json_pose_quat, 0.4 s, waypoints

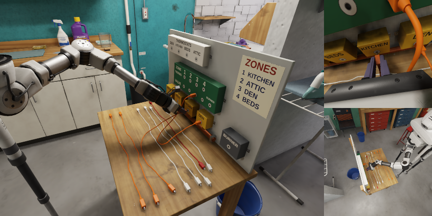R 910 53 93, 78 3 -63, 2 -100 -2, 13. Base. Camera 494 -615 585, 34 78 -52, 91 -40 0
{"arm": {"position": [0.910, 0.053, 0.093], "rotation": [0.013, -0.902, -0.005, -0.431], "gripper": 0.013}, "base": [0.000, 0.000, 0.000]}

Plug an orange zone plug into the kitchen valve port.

{"arm": {"position": [0.924, 0.053, 0.093], "rotation": [0.011, -0.902, -0.005, -0.432], "gripper": 0.000}}
